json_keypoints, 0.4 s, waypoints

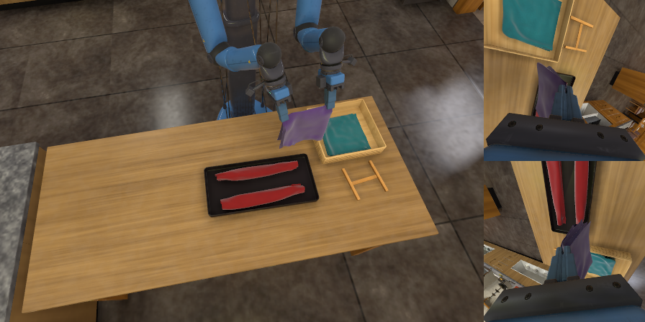R 526 -34 312, 47 14 -87, -88 0 -47, 3. L 526 142 311, 46 0 -89, 89 0 46, 2. Base. Camera 1032 -326 1121, -43 11 -90, 29 96 -2
{"right": {"points": [470.4, -51.4, 416.3, 536.2, -34.0, 316.9, 516.3, -34.1, 306.2]}, "left": {"points": [470.3, 141.9, 417.1, 535.9, 142.4, 316.0, 516.0, 142.5, 305.6]}, "base": [0.0, 0.0, 0.000]}

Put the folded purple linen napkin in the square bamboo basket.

{"right": {"points": [471.0, -52.4, 416.4, 535.7, -35.0, 316.3, 518.0, -35.1, 306.9]}, "left": {"points": [470.9, 140.5, 416.7, 535.4, 141.7, 315.0, 517.6, 141.6, 305.8]}, "base": [18.9, 102.7, -0.042]}
